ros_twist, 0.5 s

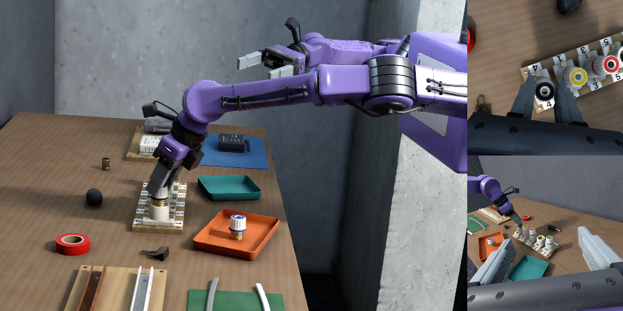R 474 -234 1064, 82 54 -16, 57 -82 13, 94. L 727 114 890, 34 -27 -90, -62 -79 0, 30. Camera 863 1573 1412, -18 -94 -29, -98 17 7

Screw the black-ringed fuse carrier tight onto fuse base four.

right_twist: {linear: {x: 0.000, y: 0.001, z: 0.000}, angular: {x: 0.00, y: 0.00, z: 0.00}}
right_gripper: {position: 0.094}
left_twist: {linear: {x: -0.001, y: 0.000, z: -0.001}, angular: {x: 0.00, y: 0.01, z: -0.50}}
left_gripper: {position: 0.045}
